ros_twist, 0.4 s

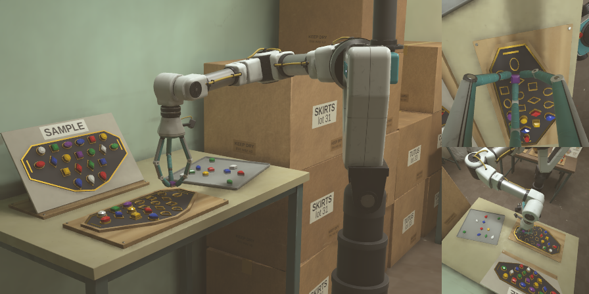R 543 -247 62, 0 0 -100, -37 93 0, 19, tips 0 -16 199, 14 8 199, -13 7 199. Base. Camera 156 1377 569, 14 -96 -23, -99 -15 0

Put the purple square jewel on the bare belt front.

twist: {linear: {x: 0.098, y: 0.183, z: -0.028}, angular: {x: 0.00, y: 0.01, z: 0.30}}
gripper: {position: 0.004}
thumb: {thumb_x: 0.000, thumb_y: 0.000, thumb_z: 0.000}
index: {index_x: 0.000, index_y: 0.000, index_z: 0.000}
middle: {middle_x: 0.000, middle_y: 0.000, middle_z: 0.000}
cmd_vel: {linear: {x: 0.000, y: 0.000}, angular: {z: 0.000}}
